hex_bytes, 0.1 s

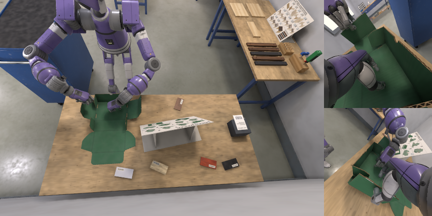R -441 910 476, -9 99 -10, 100 9 4, 23, tips 16 18 106, 17 67 107, 6 43 74, -10 40 66. L -274 1022 486, 0 100 0, 99 0 15, 25, tips 17 -17 124, 16 -69 124, 7 -44 73, -10 -41 64. Base. Camera 1039, 7 89 45, 100 -8 0

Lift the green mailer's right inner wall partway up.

8017F1802800800800CA68008008007FE7EA800800800800800800800800800800800800800BE2800800800800800800800800800800800800800800800
